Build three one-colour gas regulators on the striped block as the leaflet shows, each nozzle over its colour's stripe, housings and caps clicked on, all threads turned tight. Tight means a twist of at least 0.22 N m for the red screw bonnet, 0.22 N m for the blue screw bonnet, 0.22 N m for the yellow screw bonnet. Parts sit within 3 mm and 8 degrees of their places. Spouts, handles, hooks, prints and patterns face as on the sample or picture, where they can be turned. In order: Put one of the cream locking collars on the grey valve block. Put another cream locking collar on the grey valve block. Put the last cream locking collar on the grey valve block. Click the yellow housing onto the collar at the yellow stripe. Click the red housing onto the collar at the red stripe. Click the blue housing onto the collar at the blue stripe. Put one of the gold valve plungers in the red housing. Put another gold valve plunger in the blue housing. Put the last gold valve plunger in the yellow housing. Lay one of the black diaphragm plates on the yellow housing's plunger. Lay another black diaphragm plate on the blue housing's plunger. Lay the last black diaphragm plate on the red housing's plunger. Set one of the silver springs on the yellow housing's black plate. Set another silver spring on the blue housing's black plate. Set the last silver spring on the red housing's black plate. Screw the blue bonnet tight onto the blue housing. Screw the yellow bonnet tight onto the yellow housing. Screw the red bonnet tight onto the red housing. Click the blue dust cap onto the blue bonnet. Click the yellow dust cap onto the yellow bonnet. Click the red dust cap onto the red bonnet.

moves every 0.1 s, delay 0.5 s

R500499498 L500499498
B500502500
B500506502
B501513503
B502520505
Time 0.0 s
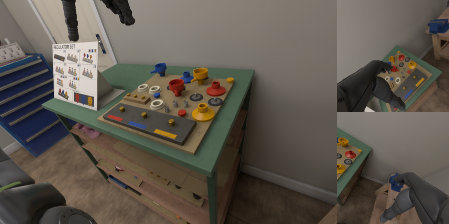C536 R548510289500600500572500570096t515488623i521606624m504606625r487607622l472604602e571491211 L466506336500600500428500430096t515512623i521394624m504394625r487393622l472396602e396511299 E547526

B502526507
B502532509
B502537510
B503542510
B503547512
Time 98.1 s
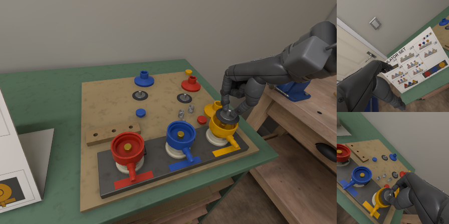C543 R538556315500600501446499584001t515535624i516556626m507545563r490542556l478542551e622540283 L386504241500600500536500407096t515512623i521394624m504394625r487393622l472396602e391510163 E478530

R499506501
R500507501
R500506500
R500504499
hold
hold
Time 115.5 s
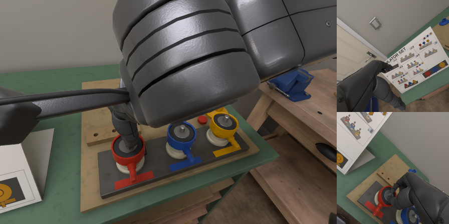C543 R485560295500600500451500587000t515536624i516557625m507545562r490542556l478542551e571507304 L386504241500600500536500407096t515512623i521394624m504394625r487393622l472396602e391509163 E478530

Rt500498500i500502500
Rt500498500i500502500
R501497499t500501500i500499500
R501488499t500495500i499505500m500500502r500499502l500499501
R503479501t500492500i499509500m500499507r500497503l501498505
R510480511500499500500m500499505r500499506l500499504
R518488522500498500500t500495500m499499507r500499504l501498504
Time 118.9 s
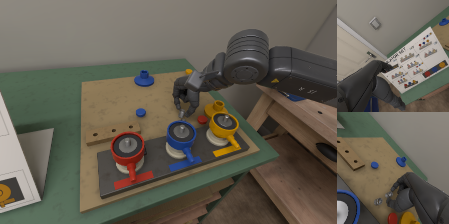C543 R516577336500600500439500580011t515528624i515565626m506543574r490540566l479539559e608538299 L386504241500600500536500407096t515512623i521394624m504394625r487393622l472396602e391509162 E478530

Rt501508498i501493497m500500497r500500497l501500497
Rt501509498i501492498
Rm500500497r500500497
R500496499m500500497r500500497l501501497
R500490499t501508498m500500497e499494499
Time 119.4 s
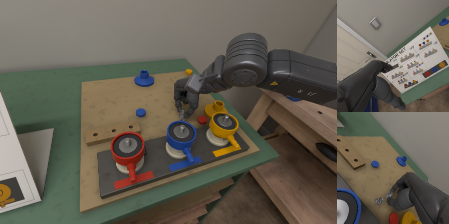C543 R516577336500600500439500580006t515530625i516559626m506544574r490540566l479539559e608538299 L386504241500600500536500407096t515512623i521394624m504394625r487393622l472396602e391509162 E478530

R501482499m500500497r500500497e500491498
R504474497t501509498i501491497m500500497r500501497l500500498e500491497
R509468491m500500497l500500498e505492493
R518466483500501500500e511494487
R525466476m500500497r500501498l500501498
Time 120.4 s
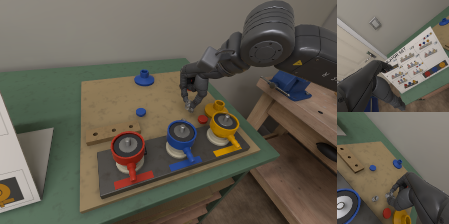C543 R520564332500600500440500580005t515531624i516558626m506544566r490541558l479540553e610534295 L386504241500600500536500407096t515512623i521394624m504394625r487393622l472396602e391509162 E478530

R512500488
R505504495
R501504499
R500502500499501500500
hold
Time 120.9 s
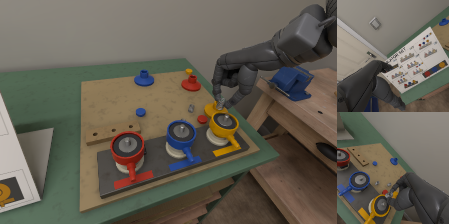C543 R534551318500600501440499580005t515531624i516558625m507545563r490542556l478541551e619537285 L386504241500600500536500407096t515512623i521394624m504394625r487393622l472396602e391509163 E478530

R500500500500500500500
hold
hold
hold
hold
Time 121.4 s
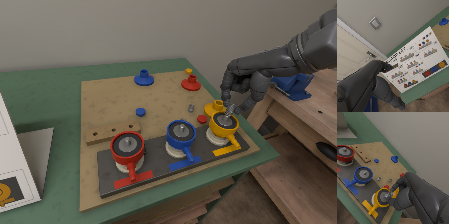C543 R538552315500600500440500580005t515531624i516559625m507545563r490542556l478542551e621539283 L386504241500600500536500407096t515512623i521394624m504394625r487393622l472396602e391509163 E478530

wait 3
R500501500
R500503500
R501505500
R501505500
R501505500
R500505500
R500506500
R500506500
R500505500
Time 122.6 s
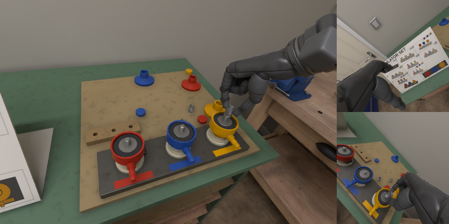C543 R538554315500600500440500580005t515531624i516559625m507545563r490542556l478542551e622540282 L386504241500600500536500407096t515512623i521394624m504394625r487393622l472396602e391509163 E478530

R500503500
hold
hold
R500499500500502500500i501493498r500501500
R500499500500503500500t501504499i501497499
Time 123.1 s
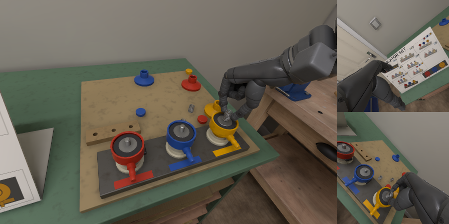C543 R538557315500600500440500580005t515531624i516559625m507545563r490542556l478542551e623542282 L386504241500600500536500407096t515512623i521394624m504394625r487393622l472396602e391509163 E478530

Rt500499500i500501500r500499500
R500499499500501500500r500499500
Rt500498500i500501500
R501498500t500498500i500502500
R501489500t500496500i499504500
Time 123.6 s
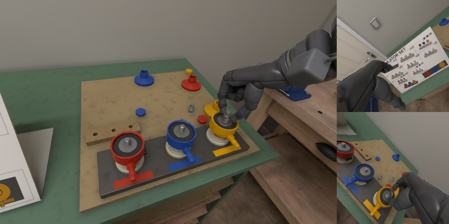C543 R538558315500600500441500581005t515531624i516559625m507545563r490542556l478542551e623542282 L386503241500600500536500407096t515512623i521394624m504394625r487393622l472396602e391509163 E478530

R500479501t500494500i499508500m500498503r500499502l501498502
R495478507t500496500m500499503r500499506l500498505e492484507
R491485516m500499507l500499504
R486498528l500499506
R482511536r500500502
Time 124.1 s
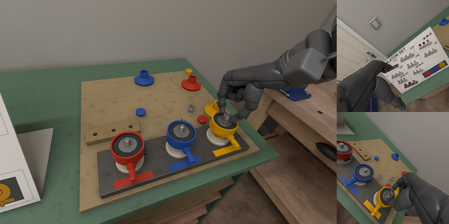C543 R538558315500600500443500582009t515529625i516561626m507545563r490542556l478542551e622542282 L386504241500600500536500407096t515512623i521394624m504394625r487393622l472396602e391509163 E478530

R480520540t500501500m500500502r500500502l501499504
R480524538m500500502r500500502l501500502
R483528534m500500502r500500502
R486531528m500500502r500500502e491503511
R491529517m499500502r500500502
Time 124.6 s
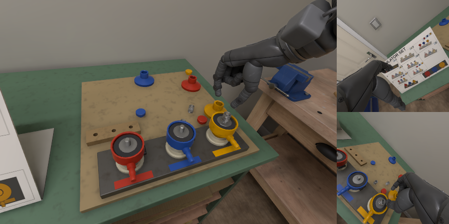C543 R534551322500600500443500582017t515524625i515569626m507543569r490541562l478540556e618536287 L386504241500600500536500407096t515512623i521394624m504394625r487393622l472396602e391509163 E478530

R496524507m499500502
R500517501
R501509499
R501504499
hold
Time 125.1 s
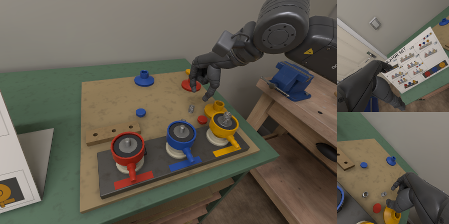C543 R525564340500600499443501582016t515525625i515569626m507543572r490540565l479539560e611536295 L386504241500600500536500407096t515512623i521394624m504394625r487393622l472396602e391509162 E478530

hold
hold
R500505499
R500510499t500503500i500496500
R501513499t500505500i500494500
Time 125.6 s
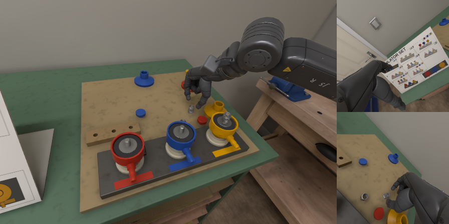C543 R524572342500600500443500582016t515525625i515569626m506543574r490540566l479539560e611539296 L386504241500600500536500407096t515512623i521394624m504394625r487393622l472396602e391510162 E478530

R501511499t500505500i500494500
R501507499t500505500i500493500
Rt500504500i501493500
Rt500505500i501493500
Rt500502499i500496499
Rt501507498i501493497m500500499r500500498l500500499
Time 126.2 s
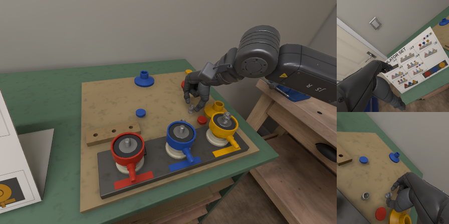C543 R524576342500600500443500582012t515527625i515567626m506543574r490540566l479539560e612540296 L386504241500600500536500407096t515512623i521394624m504394625r487393622l472396602e391510163 E478530

Rt501510497i501491496m501500497r500500497l501500497
hold
Rt501511497i501491498m500500497r500500497l501500497
Rm500500497r500500497l501500497
R500496499m500500497
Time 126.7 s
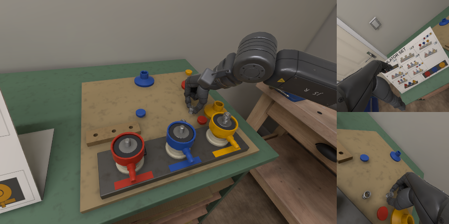C543 R524578342500600500443500582006t515531625i516560627m506543574r490540566l479539560e612541295 L386504241500600500536500407096t515512623i521394624m504394625r487393622l472396602e391510163 E478530

R500490499t501509498i502490497m500500497r500500497l500500498
R499481497m500500497l500500498
R498470493
R494465482500501500500m500500497r500501498l500501498e496485500
R489464468e494481500
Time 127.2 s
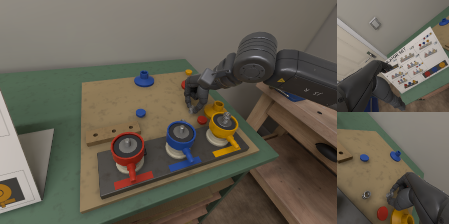C543 R524578342500600500443500582004t515532624i515560626m506543570r490540562l479539556e612541295 L386504241500600500536500407096t515512623i521394624m504394625r487393622l472396602e391510163 E478530

R486469457e492479500
R484472452m500501498r499501499l500501499
R483475450
R483478450499501500500
R485483456r500501499l500501499
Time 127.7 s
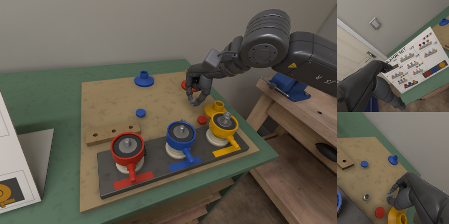C543 R523567338500600500443500582004t516532625i516559626m507544566r490540558l479539553e610536295 L386504241500600500536500407096t515512623i521394624m504394625r487393622l472396602e391509162 E478530

R489492467
R493500479
R498504491e499496499
R500504498
hold
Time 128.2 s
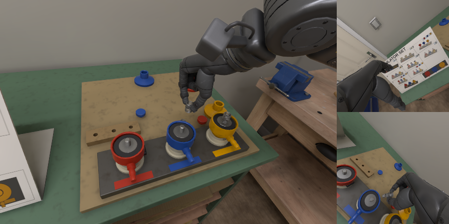C543 R514553315500600500444500583005t516532625i516559626m507545563r490542557l478541551e605525296 L386504241500600500536500407096t515512623i521394624m504394625r487393622l472396602e391509163 E478530

hold
hold
R501501500
R502503500
R502505500
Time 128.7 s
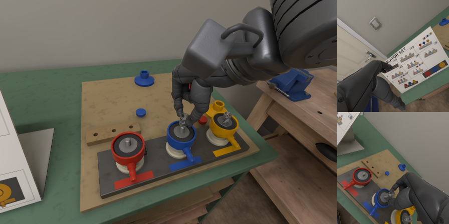C543 R511552305500600500445500583005t516532625i516559626m507545563r490542556l478542551e602520296 L386504241500600500536500407096t515512623i521394624m504394625r487393622l472396602e391509163 E478530

R501505499
R501505499
R501506500
R501506500
R501505500
R501505499
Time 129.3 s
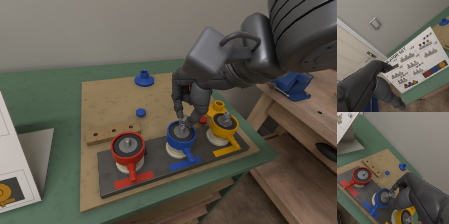C543 R511554305500600500445500583005t516532625i516559626m507545563r490542556l478542551e602521297 L386504241500600500536500407096t515512623i521394624m504394625r487393622l472396602e391509163 E478530

R500504499
R500502500
hold
hold
hold
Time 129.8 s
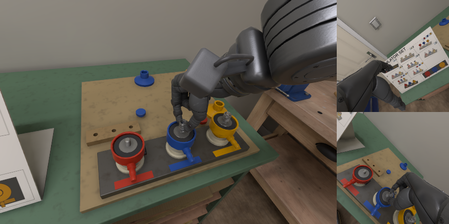C543 R511557305500600500445500583005t516532625i516559626m507545563r490542556l478542551e603523297 L386504241500600500536500407096t515512623i521394624m504394625r487393622l472396602e391509163 E478530

R501499499500498500500t500505498i500495498
R501499499501497500500t500501500i500499500
R501499500t500499500i500501500
R501499500500499500500t500498500i500501500
Rt500498500i500502500
R501498500t500498500i500503500
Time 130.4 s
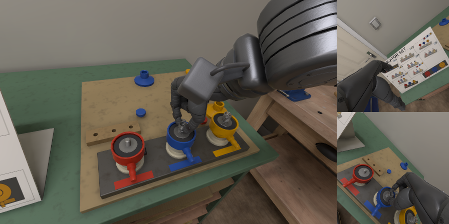C543 R511558305500600500445500583005t516532625i516559626m507545563r490542556l478542551e603523297 L386504241500600500536500407096t515512623i521394624m504394625r487393622l472396602e391509163 E478530

R501489500t500493500i500508500m500499503r500498502l500499501
R501479501t500495500i499507499m500500504r500498506l501498505
R502481507500496500500m500498506l500499504
R504490515500492500500m500499507l500500504
R507501525500488500500r500500502l500499504e512515497
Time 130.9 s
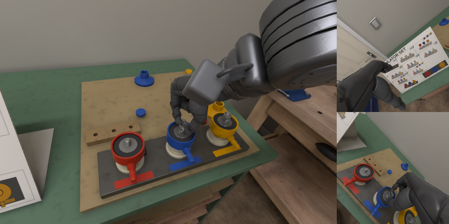C543 R511558305500600500442500581009t515530625i516561626m507545563r490542556l478542551e603524297 L386504241500600500536500407096t515512623i521394624m504394625r487393622l472396602e391509163 E478530

R508509531500485500500m500501504r500500502l501499504
R508516533500484500500t500501500i500499500m500500502r500500502l501499503
R508520531500484501500m499501502r500500502
R507526526501483501500r500500502
R505530519501484500500r500500502
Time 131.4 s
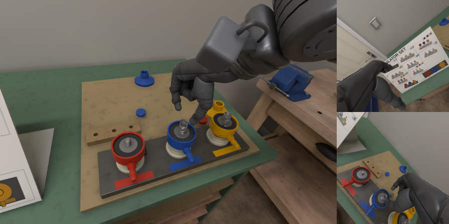C543 R512552308500600500438500578017t515524625i515569625m507543570r490540562l478540555e604524297 L386504241500600500536500407096t515512623i521394624m504394625r487393622l472396602e391509163 E478530

R503529510501487500500
R502523504500491500500
R501516500500495500500
R500509499
hold
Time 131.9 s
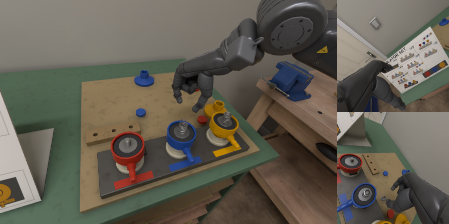C543 R515560324500600500419500558016t515525625i515569625m506543574r490540565l479539559e610535296 L386504241500600500536500407096t515512623i521394624m504394625r487393622l472396602e391509162 E478530

hold
R501499499
hold
hold
hold
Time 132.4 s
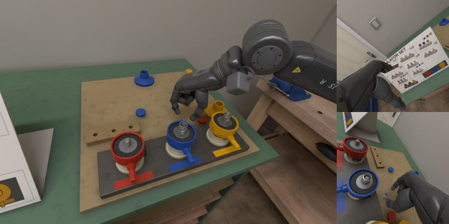C543 R516572326500600500411500546016t515525625i515569625m506544574r490540566l479539559e611541296 L386504241500600500536500407096t515512623i521394624m504394625r487393622l472396602e391509162 E478530

R500505498
R500510497t500504500i500497500
R501513497500499500500t500506500i500495500e503502498
R501512498i500495500e503501497
R501507499t500505500i500495500
Rt499505500i500495500
Rt499505500i500495500
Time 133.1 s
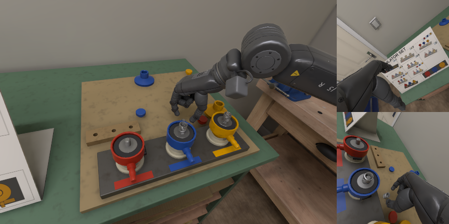C543 R516573326500600500411500546016t515525625i515569625m506544574r490540566l479539559e612541296 L386504241500600500536500407096t515512623i521394624m504394625r487393622l472396602e391509162 E478530

hold
Rt501504498i501495498m500500499r500500499
Rt502509497i502491497m500500497r500500497l500500498
Rl501500497
Rt501510497m500500497r500500497
